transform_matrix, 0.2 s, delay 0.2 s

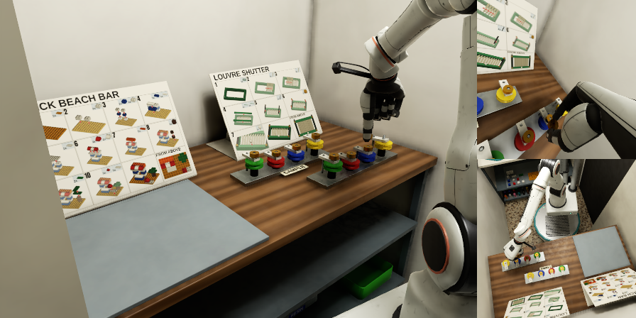R 593 -337 947, 1 0 -100, 62 -78 1, 11, tips 21 44 177, 22 88 179, 9 64 89, -14 61 80, -31 59 72. Base. Camera -155 471 1330, 81 -41 -41, -45 -89 -1
matrix: 0.784 0.620 0.011 0.593 0.621 -0.784 0.002 -0.337 0.010 0.006 -1.000 0.947; gripper: 0.011; thumb: 0.021 0.044 0.177; index: 0.022 0.088 0.179; middle: 0.009 0.064 0.089; ring: -0.014 0.061 0.080; little: -0.031 0.059 0.072
base: 0.000 0.000 0.000

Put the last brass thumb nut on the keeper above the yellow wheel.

matrix: 0.920 0.392 0.006 0.618 0.392 -0.920 -0.013 -0.415 0.001 0.015 -1.000 0.945; gripper: 0.000; thumb: 0.021 0.054 0.174; index: 0.024 0.076 0.175; middle: 0.009 0.063 0.089; ring: -0.015 0.061 0.080; little: -0.030 0.059 0.073
